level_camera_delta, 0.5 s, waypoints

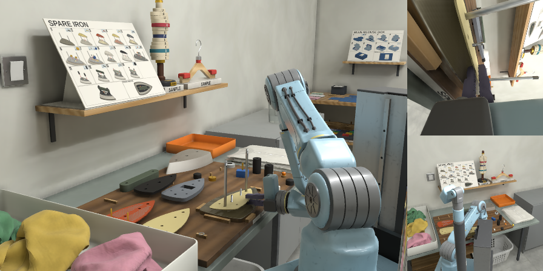R 140 466 1203, -86 12 49, -11 -99 6, 6. Base. Camera 513, 0 22 98, 100 0 0

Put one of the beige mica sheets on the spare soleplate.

R505499497500500500506 B500500500
